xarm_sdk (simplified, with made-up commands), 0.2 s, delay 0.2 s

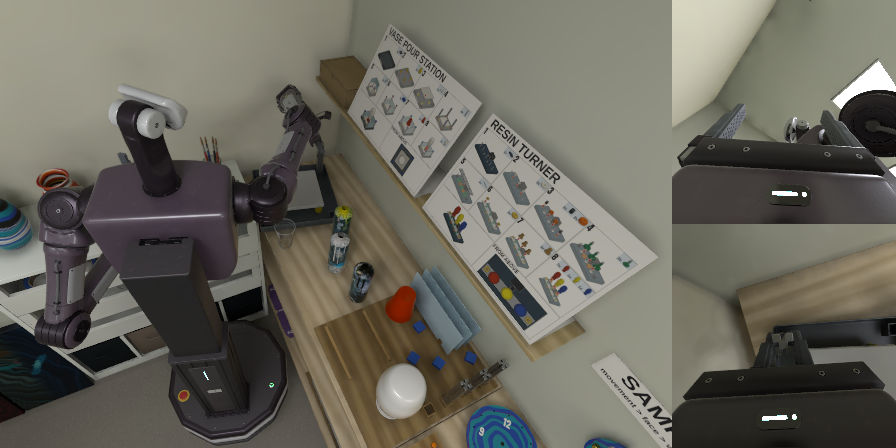R 638 -445 149, 5 -43 -90, -99 -10 0, 24. L 228 186 429, 0 0 100, -95 32 0, 110. Base. Camera -575 -241 1174, 61 -16 -78, -14 -99 9
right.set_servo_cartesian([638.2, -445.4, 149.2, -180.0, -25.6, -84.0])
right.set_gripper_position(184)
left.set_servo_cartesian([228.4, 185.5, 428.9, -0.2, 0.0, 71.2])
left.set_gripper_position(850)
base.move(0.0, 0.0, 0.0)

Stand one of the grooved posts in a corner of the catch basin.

right.set_servo_cartesian([639.0, -446.1, 147.7, -180.1, -25.0, -84.0])
right.set_gripper_position(2)
left.set_servo_cartesian([231.4, 184.4, 428.6, -0.2, -0.1, 71.2])
base.move(0.1, 0.1, 0.0)
